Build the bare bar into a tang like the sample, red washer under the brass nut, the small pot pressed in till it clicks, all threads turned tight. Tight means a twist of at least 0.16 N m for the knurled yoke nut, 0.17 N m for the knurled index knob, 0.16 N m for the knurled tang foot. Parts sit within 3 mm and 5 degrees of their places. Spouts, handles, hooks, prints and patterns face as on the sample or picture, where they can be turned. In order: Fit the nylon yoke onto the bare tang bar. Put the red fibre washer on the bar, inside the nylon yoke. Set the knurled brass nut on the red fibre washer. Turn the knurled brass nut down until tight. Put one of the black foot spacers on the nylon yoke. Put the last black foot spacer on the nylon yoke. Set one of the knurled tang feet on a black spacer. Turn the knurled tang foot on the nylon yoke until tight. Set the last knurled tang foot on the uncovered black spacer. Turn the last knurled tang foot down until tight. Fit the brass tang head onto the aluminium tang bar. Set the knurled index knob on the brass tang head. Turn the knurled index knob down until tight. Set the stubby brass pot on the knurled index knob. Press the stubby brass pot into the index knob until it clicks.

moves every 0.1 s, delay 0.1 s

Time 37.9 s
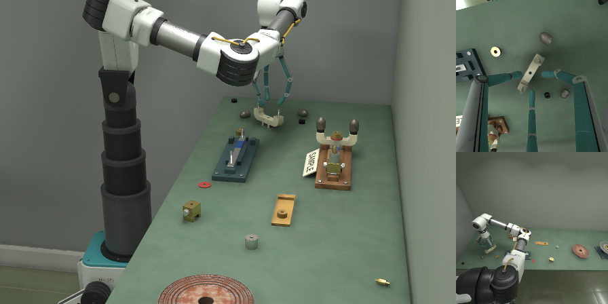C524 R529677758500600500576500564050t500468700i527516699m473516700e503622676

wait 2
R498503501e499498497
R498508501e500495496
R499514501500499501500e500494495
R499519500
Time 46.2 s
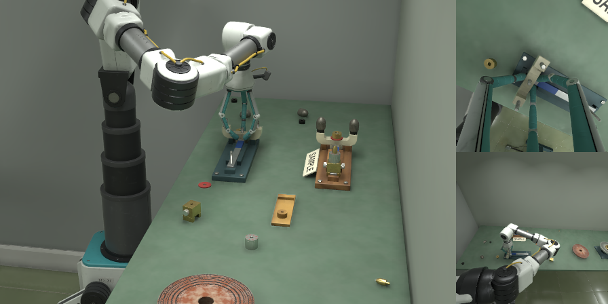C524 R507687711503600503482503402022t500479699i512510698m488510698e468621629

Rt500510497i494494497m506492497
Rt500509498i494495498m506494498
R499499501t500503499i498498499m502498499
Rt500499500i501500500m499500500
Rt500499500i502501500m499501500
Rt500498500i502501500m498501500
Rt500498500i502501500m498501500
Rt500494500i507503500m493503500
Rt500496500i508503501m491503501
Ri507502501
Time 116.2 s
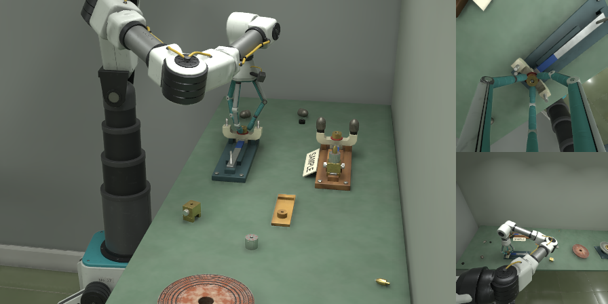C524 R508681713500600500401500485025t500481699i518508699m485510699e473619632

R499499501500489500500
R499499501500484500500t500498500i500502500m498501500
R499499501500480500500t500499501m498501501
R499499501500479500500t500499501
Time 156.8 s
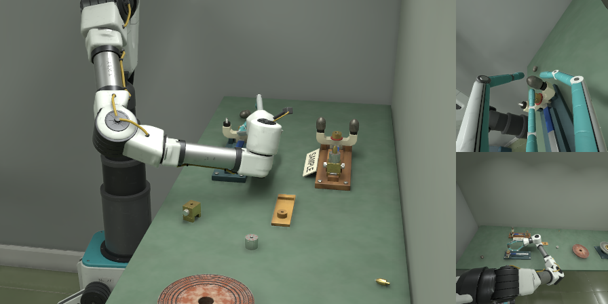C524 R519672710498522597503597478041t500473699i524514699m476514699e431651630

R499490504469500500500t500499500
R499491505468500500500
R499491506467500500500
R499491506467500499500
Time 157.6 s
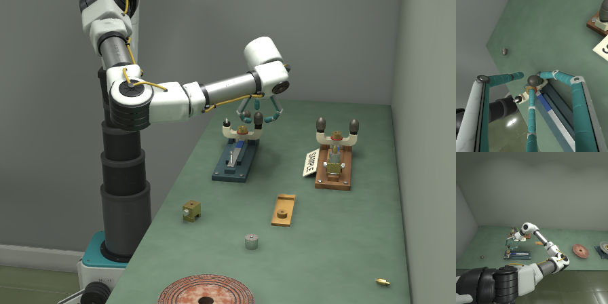C524 R518672710498580560506560420042t500472699i524514699m476514699e444630621

R500494508467479490500
R500495509467466488500
R500495509468457488500e557484527
R500497509472449489500e550473522
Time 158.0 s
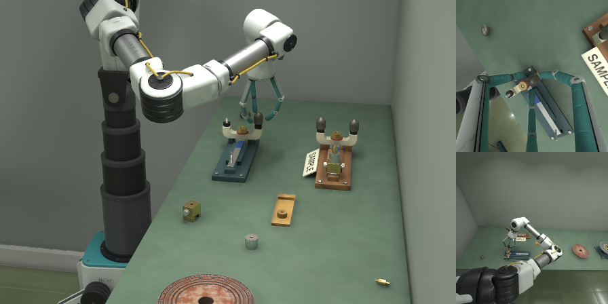C524 R519672710498596527532526409042t500472699i524514699m476514699e461628627

R499498507477444491500t500502500i498499500m502499500e540467516
R498499504485440494500t500503500i496498499m504498499e525472509
R498500502491438496500t500507498i490495497m509495497
R499501501496436498500t500501500i499499500m501499500
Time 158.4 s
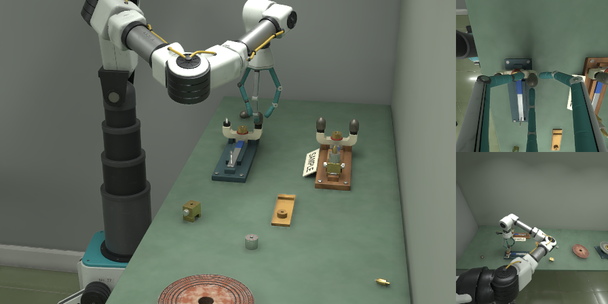C524 R519672711500600502581501442036t500475699i521512699m479512699e475619634

R499502501499435499500t500499501i503501501m498501501
R499502501500436500500
R499501501500440500500m498501501
R499501501500451500500
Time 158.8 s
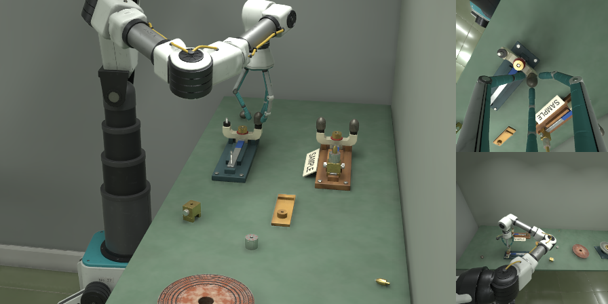C524 R519673710500600500599500517036t500475700i522512699m479512699e477616634

R499500501500463500500
R499500501500478500500
R499499501
hold
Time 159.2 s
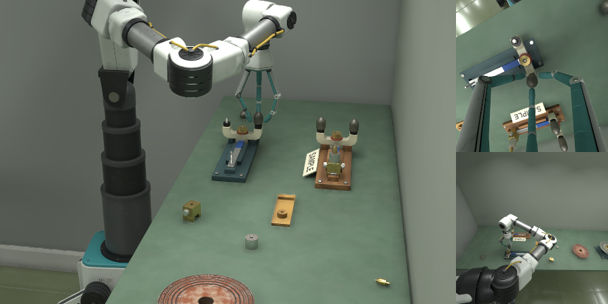C524 R519673710500600501588500547037t500475700i522512699m478512700e477615634

hold
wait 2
R500499502t500503500i498499500m503499500
Rt500505500i496498500m505497500
Rt500505500
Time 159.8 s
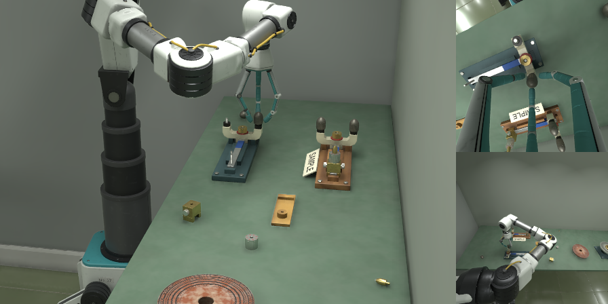C524 R519673711500600501588500548034t500477700i521511699m480512700e477615634

Rt500505500i496498500m505497500
Rt500504500i496498500
Rt500501500
Rt500505499i496498499m506497498
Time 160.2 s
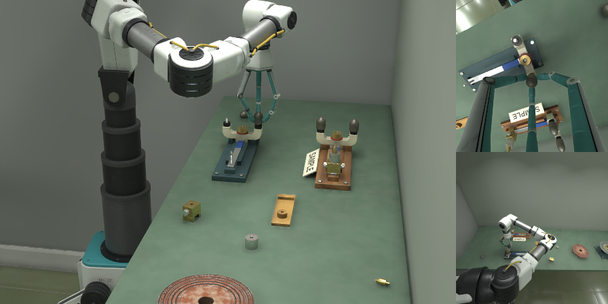C524 R519673711500600500588500548023t500482700i515509699m484509700e477615634

Rt500509497i492496497m511494496
R499499501500503500500t500510496i490495496m512493495
R499499501500522500500t500511496i490494496m513492495
R499499502500544500500i489494496m513492495
R499499502500561500500m513491495
R499499502500569500500i488494496
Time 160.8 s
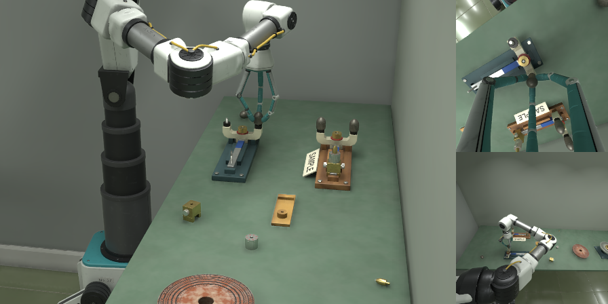C524 R519673710500600500595500531020t500483699i514508698m486509699e477616634

R499499502500571500500
R499499501500572500500
R499499501500573500500e498500498
R499499501500573500500e499495497
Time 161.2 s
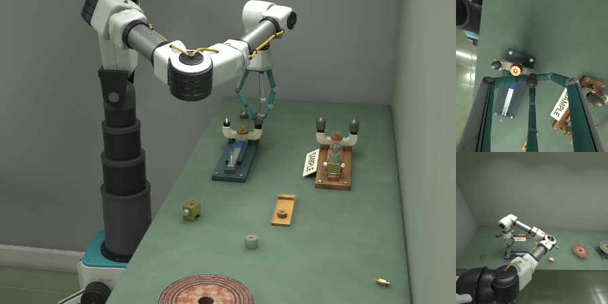C524 R519673711500600500590500457020t500483699i514507698m486509699e477618635

R499499501500573500500
R499499501500573500500
R499499501500573500500
R499499502500573500500e498503500
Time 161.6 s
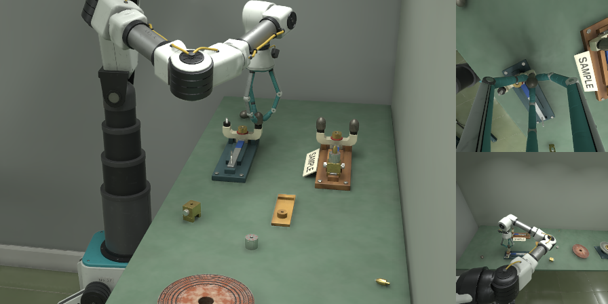C524 R519673711500600500532500405020t500483699i514508698m486509699e477617634

R499499502500573500500e499495498
R499499501500572500500i487495496m512490495
R499499501500572500500
R499499501500573500500
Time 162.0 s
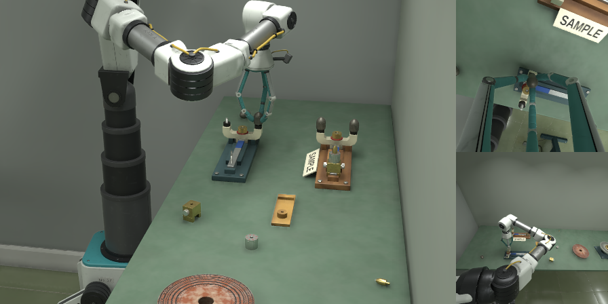C524 R519673711500600500454500411020t500483699i514508699m486509699e477617635

R499499501500573500500
R499499502500573500500e498499498
R499499502500573500500t500511497i487494495m514490494e498493496
R499499502500573500500t500510497i488494496m513490495
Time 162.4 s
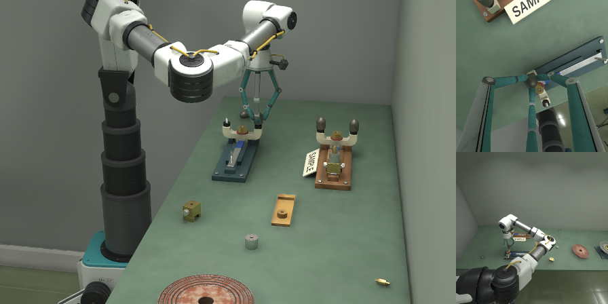C524 R519673711500600500404500471020t500483699i514508699m486508699e477619635

R499499501500573500500
R499499501500572500500m512491495
R499499501500572500500
R499499501500573500500e498497497
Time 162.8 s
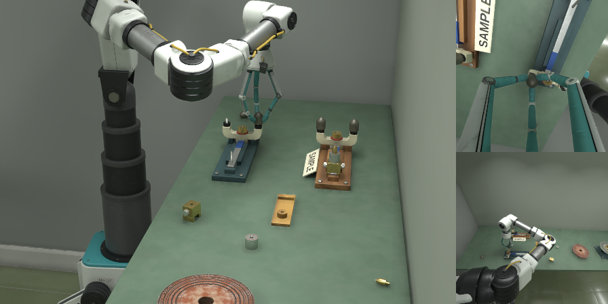C524 R519673711500600500412500548020t500483699i514508699m486508699e477618635

R499499502500573500500
R499499501500573500500t500508498i490496497m509493497e498495496
R499499501500573500500t500503499i497499499m503498499
R499499501500565500500t500499500i501500500m499500500
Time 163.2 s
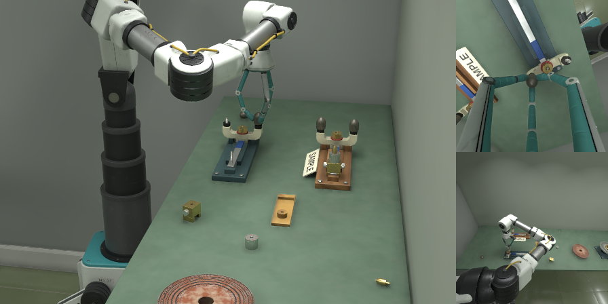C524 R519673711500600500473500596020t500483699i514508699m486508699e477618635

R499499502500528500500t500499500i501501500m499500500
R499499502500483500500t500498500i501501500m498500500
R499499501500448500500t500498500i502502500m498501500
R499499501500432500500t500498500
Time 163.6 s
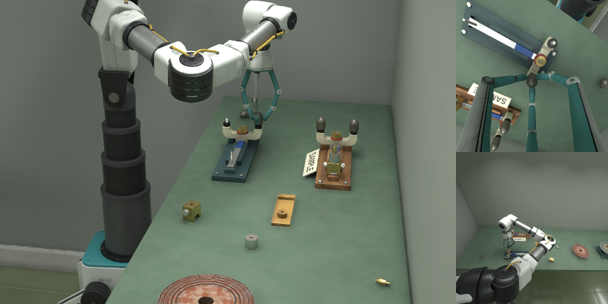C524 R519673711500600500515500599024t500481699i516509699m484509699e477618635

R499499501500427500500m498501500
R499499501500425500500t500499500i501501500m498501500
R499499501500424500500t500499500
R499499501500424500500i501501500e498489495
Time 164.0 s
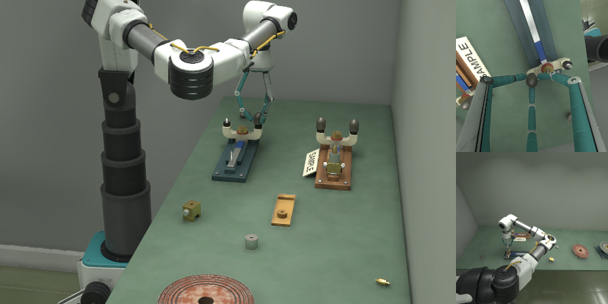C524 R519673711500600500442500582029t500479699i518510699m482510699e477617634

R499498501500424499500i501501501
R499498501500424499500
R499499501500424500500
R499499501500424500500
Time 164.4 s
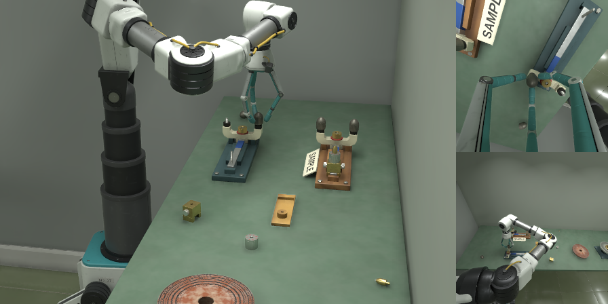C524 R519673711500600500401500512031t500478699i519511700m481511699e477613634

R499499501500424500500
R499499501500424500500
R499499501500424499500
R499499501500424499500
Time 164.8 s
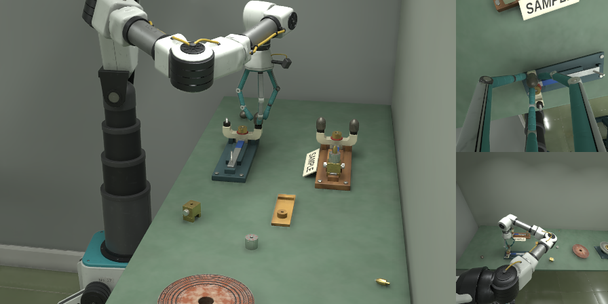C524 R519673711500600500424500435031t500478699i519511700m481511699e478612633

R499498501500424500500
R499499501500424500500
R499499502500424500500
R499499502500424500500
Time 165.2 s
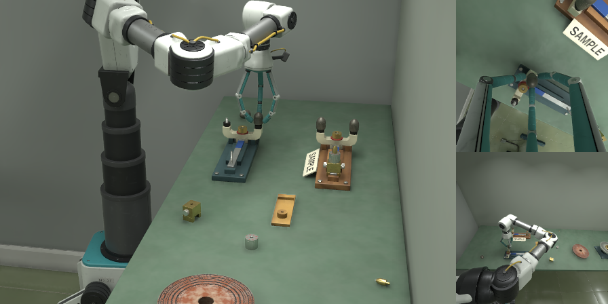C524 R519673710500600500498500400031t500478699i519511700m481511699e478610633

R499498501500424500500e499492498
R499498501500424500500
R499499501500424500500
R499499501500424500500
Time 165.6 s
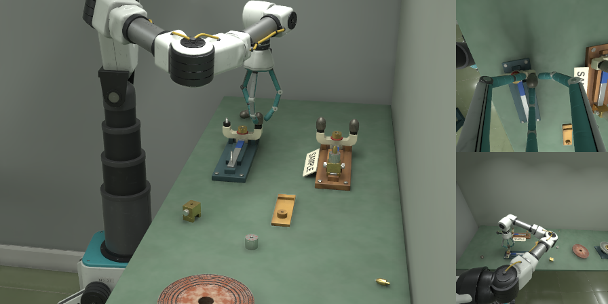C524 R519673711500600500573500431031t500478699i519511700m481511699e478608633

R499499501500424500500
R499499501500424500500t500502500i497498500m502499500
R499499501500424500500t500504500i495497500m504498500
R499499501500428500500t500504500i495497500m504498500
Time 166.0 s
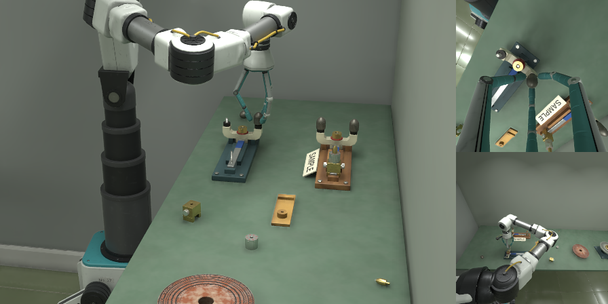C524 R519673711500600500600500508030t500478699i519511700m481511699e478607633

R499499501500447500500t500500501i499499500m501500500
Rt500503499i494496498m506497498
Rt500510496i487492494m513493495
Rt500511496i486492494m514492495
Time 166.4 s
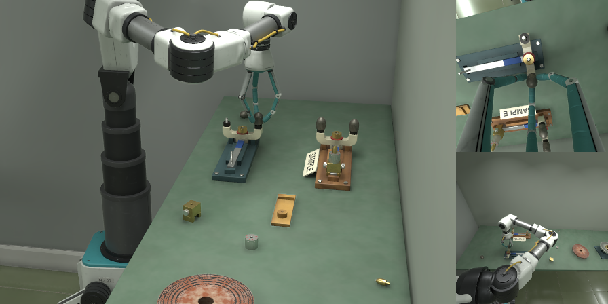C524 R519673711500600500575500566023t500481700i515509700m484509699e478607632

Rm514493495
Ri486492495
R499498501500512500500i486491494m515493495
R499498501500534500500t500510497i485491494e498498498
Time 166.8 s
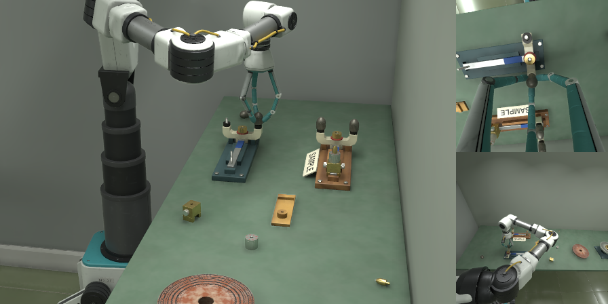C524 R519674711500600500573500568020t500483698i513508699m485507699e478607632

R499498501500555500500m516493494
R499499502500569500500t500511497i484491494
R499499502500574500500i483491493
R499499502500575500500m516492494
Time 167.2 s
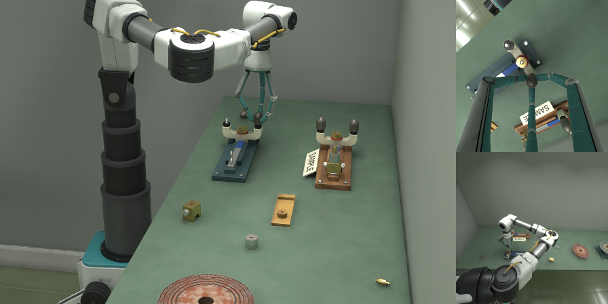C524 R519674711500600500598500517020t500483698i514508699m486508699e478607632

R499499502500575500500t500512496i482490493m518491493
R499498501500575500500i481490493
R499498501500576500500t500513496i480489492m519491493
R499498501500576500500
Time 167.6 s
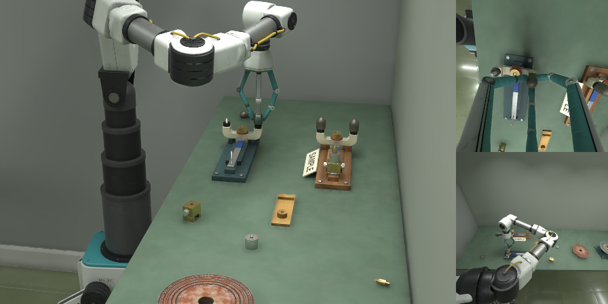C524 R519674711500600500580500440019t500484698i514508699m486508699e478608633

R500499501499576500500
R500499501499576500500e499502500
R499499501500576500500
R499498501500576500500
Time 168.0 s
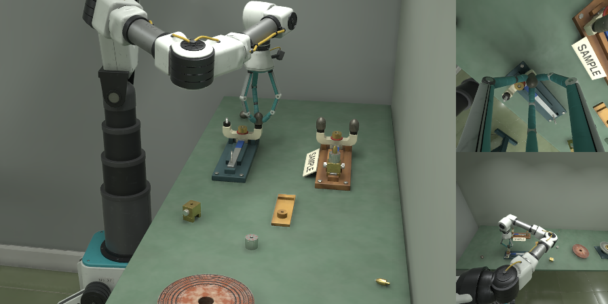C524 R519674711500600500509500400019t500484698i514508699m486508699e478610633

R499498501500576500500
R499498501500576500500
R499499501500576500500
R499499501500575500500
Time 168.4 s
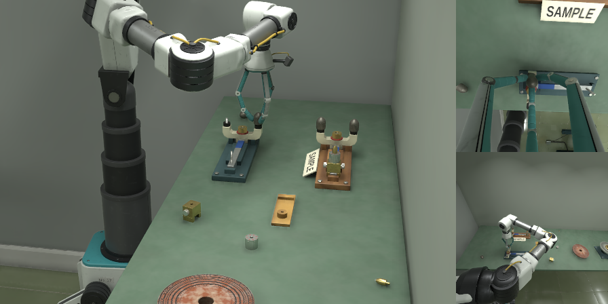C524 R519674711500600500432500427019t500484698i514508699m486508699e477612633

R499499501500575500500
R499499501499576500500
R499498501499576500500e498504499
R499498501500576500500
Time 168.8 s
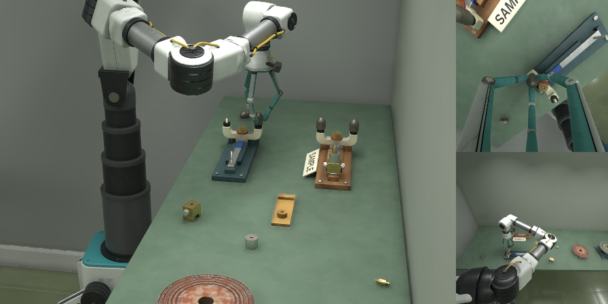C524 R519674711500600500400500500019t500484698i514508699m486508699e477614634

R499498501500576500500
R499499501500576500500
R499499501500576500500
R499499501500575500500i479490491m520491492
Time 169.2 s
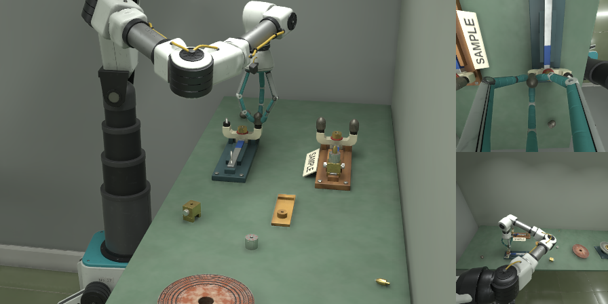C524 R519674711500600500433500574019t500484698i514508699m486508699e477616634

R499499501500575500500t500506498i489495496m510495496
R499499501500576500500t500501500i500500501m500500501e497505499
R499499501500551500500t500499500i501500500m499500500
R499499502500507500500t500498500i501501500m499501500
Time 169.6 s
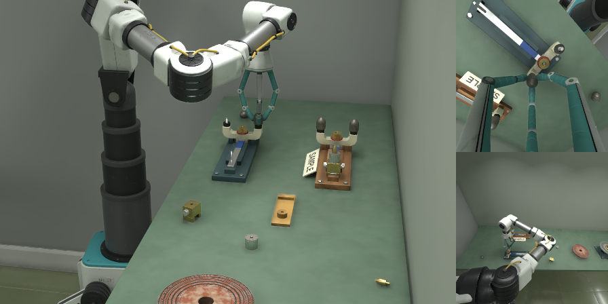C524 R519674710500600500509500600022t500483699i515509700m485509699e477618635

R499499502500464500500i501501499m498501499
R499499502500438500500t500498500i501501500
R499499501500428500500
R499498501500426500500i502501500m499501500
